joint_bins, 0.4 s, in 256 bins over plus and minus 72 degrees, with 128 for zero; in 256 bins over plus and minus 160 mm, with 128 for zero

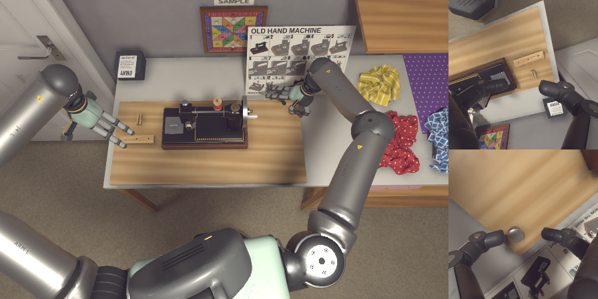R joints 98 45 -126 62 -57 31 68, 630 -403 97, 4 24 -97, 70 68 20, 44, tips 0 -32 129, 23 102 129, 0 30 131, -23 102 129. L joints 139 34 -132 95 -77 38 17, 545 267 367, -1 0 -100, 56 83 0, 38, tips 0 29 129, 23 -102 129, 0 -27 131, -23 -103 129. Torso joints 766. Base. Camera 108 -45 1199, 34 -5 -94, -18 -98 -1

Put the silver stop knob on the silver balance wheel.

118 109 127 101 118 119 105 89 128 128 128 128 128 128 128 128 128 128 128 128 128 128 128 128 128 128 128 76 128 128 128 128 128 128 128 128 128 128 128 128 127 128 128 128
